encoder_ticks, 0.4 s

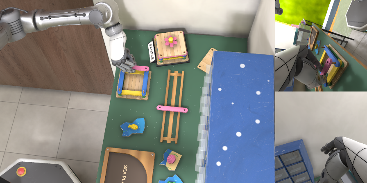R joints 68 59 -43 136 -144 90 -51, 579 -91 397, 53 58 -63, 81 -56 17, 104, tips 9 -10 133, 25 112 135, 7 113 135, -11 113 131. L joints -10 53 15 105 98 -75 -109, 475 505 61, 57 -7 -82, 9 100 -2, 3, tips 17 -38 134, 17 -66 135, 7 -49 68, -11 -47 60. Torso joints 707. Base. Camera 649 -185 1348, -10 41 -90, 99 9 -7
2825,2722,1555,3594,410,3073,1464,104,9,-10,133,25,112,135,7,113,135,-11,113,131,1935,2654,2222,3239,3163,1199,812,3,17,-38,134,17,-66,135,7,-49,68,-11,-47,60,707,0,0,2048

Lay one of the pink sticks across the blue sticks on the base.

2825,2722,1555,3594,409,3073,1464,104,9,-10,133,25,112,135,7,113,135,-11,113,131,1937,2643,2212,3223,3155,1203,793,0,16,-45,132,18,-58,133,7,-49,68,-11,-47,60,707,0,0,2048
